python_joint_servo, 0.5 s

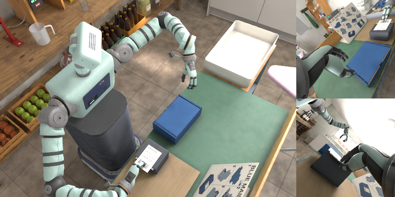R joints 42 52 -19 92 156 -79 -49, 500 -152 95, 0 71 -71, 0 71 71, 5, tips 12 28 105, 18 45 106, 4 47 106. L joints 54 97 -22 115 131 -74 39, 465 278 212, -11 -24 -97, -91 42 0, 40, tips 13 -13 105, 18 -65 105, 3 -65 105. Torso joints 189. Base. Camera 807 -410 1175, -38 43 -82, 80 59 -6
right.servo_j([0.726, 0.901, -0.327, 1.602, 2.715, -1.387, -0.851])
right.gripper.move(0.005)
right.move_thumb(0.012, 0.028, 0.105)
right.move_index(0.018, 0.045, 0.106)
right.move_middle(0.004, 0.047, 0.106)
left.servo_j([0.935, 1.698, -0.377, 2.014, 2.284, -1.292, 0.688])
left.gripper.move(0.040)
left.move_thumb(0.013, -0.013, 0.105)
left.move_index(0.018, -0.065, 0.105)
left.move_middle(0.003, -0.065, 0.105)
torso.move(0.189)
base.move(0.000, 0.000, 0.000)

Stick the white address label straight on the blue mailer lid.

right.servo_j([0.727, 0.900, -0.328, 1.601, 2.714, -1.387, -0.851])
right.gripper.move(0.000)
right.move_thumb(0.013, 0.037, 0.102)
right.move_index(0.017, 0.038, 0.104)
right.move_middle(0.004, 0.043, 0.104)
left.servo_j([0.936, 1.697, -0.378, 2.013, 2.284, -1.293, 0.688])
left.move_thumb(0.013, -0.014, 0.105)
left.move_index(0.018, -0.066, 0.105)
left.move_middle(0.004, -0.065, 0.105)
